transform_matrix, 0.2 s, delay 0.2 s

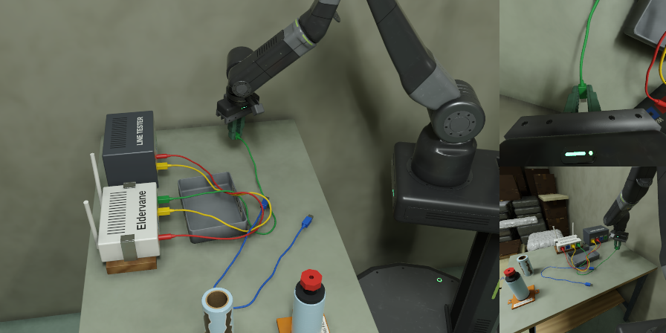R 610 -44 84, 11 -10 -99, 65 76 0, 14. Base. Camera 345 1195 939, 14 -78 -61, -98 -18 0
matrix: -0.752 0.650 0.111 0.610 0.643 0.760 -0.099 -0.044 -0.149 -0.003 -0.989 0.084; gripper: 0.014
base: 0.000 0.000 0.000

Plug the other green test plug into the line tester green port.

matrix: -0.975 0.158 0.156 0.692 0.156 0.987 -0.024 -0.047 -0.158 0.001 -0.987 0.082; gripper: 0.000
